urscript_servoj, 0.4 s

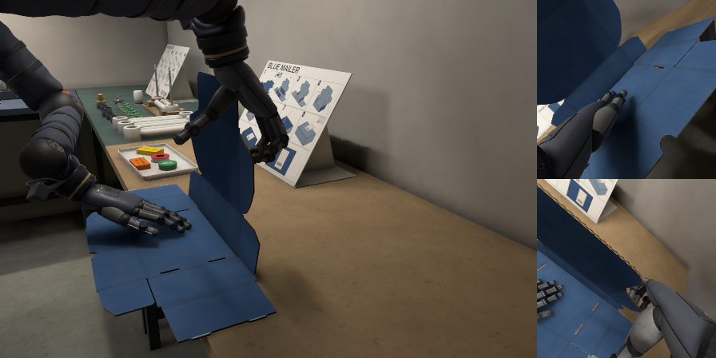R joints 75 73 -79 112 -105 77 -142, 464 -341 989, -36 -2 -93, 93 2 -36, 96, tips 17 -31 114, 23 82 105, 5 84 111, -14 79 106, -32 69 91. L joints 36 0 -99 95 -11 -83 85, 338 -157 773, 15 -5 -99, -94 32 -16, 31, tips 56 -104 75, 27 -145 94, 5 -155 100, -18 -145 97, -40 -121 87. Torso joints 743. Base. Camera 249 -892 1170, 43 84 -34, 89 -45 1
servoj([1.3142, 1.2670, -1.3779, 1.9495, -1.8330, 1.3375, -2.4727]) # right
rq_move(0) # right
set_thumb([0.017, -0.031, 0.114]) # right
set_index([0.023, 0.082, 0.105]) # right
set_middle([0.005, 0.084, 0.111]) # right
set_ring([-0.014, 0.079, 0.106]) # right
set_little([-0.032, 0.069, 0.091]) # right
servoj([0.6235, 0.0038, -1.7324, 1.6565, -0.1863, -1.4480, 1.4879]) # left
rq_move(172) # left
set_thumb([0.056, -0.104, 0.075]) # left
set_index([0.027, -0.145, 0.094]) # left
set_middle([0.005, -0.155, 0.100]) # left
set_ring([-0.018, -0.145, 0.097]) # left
set_little([-0.040, -0.121, 0.087]) # left
set_torso([0.743])
set_base([0.000, 0.000, 0.0000])

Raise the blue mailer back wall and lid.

servoj([1.2329, 1.4663, -1.3925, 2.2042, -1.8756, 1.2674, -2.3932]) # right
set_thumb([0.017, -0.031, 0.113]) # right
set_index([0.023, 0.081, 0.105]) # right
set_ring([-0.014, 0.078, 0.106]) # right
set_little([-0.031, 0.069, 0.092]) # right
servoj([0.6250, 0.0047, -1.7246, 1.6526, -0.1629, -1.4439, 1.4785]) # left
rq_move(182) # left
set_index([0.027, -0.144, 0.097]) # left
set_middle([0.003, -0.148, 0.107]) # left
set_ring([-0.017, -0.144, 0.098]) # left
set_little([-0.040, -0.123, 0.085]) # left
